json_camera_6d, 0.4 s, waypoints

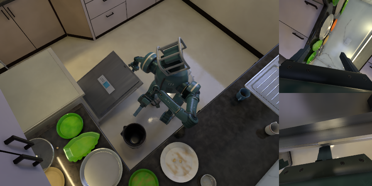R -84 -255 2232, -27 64 72, -67 -66 33, 0. L -24 138 1198, -62 78 0, -5 -4 -100, 98. Base. Camera 2158, 0 -43 -90
{"right": {"position": [-0.084, -0.255, 2.232], "rotation": [-0.690, 0.395, -0.607, -0.671, -0.663, 0.332], "gripper": 0.000}, "left": {"position": [-0.024, 0.138, 1.198], "rotation": [0.781, 0.621, -0.065, -0.049, -0.043, -0.998], "gripper": 0.098}, "base": [0.000, 0.000, 0.000]}

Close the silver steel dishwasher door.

{"right": {"position": [-0.115, -0.273, 2.139], "rotation": [-0.638, 0.318, -0.701, -0.681, -0.659, 0.320], "gripper": 0.000}, "left": {"position": [-0.023, 0.138, 1.198], "rotation": [0.781, 0.622, -0.064, -0.048, -0.043, -0.998], "gripper": 0.098}, "base": [0.000, 0.000, 0.000]}
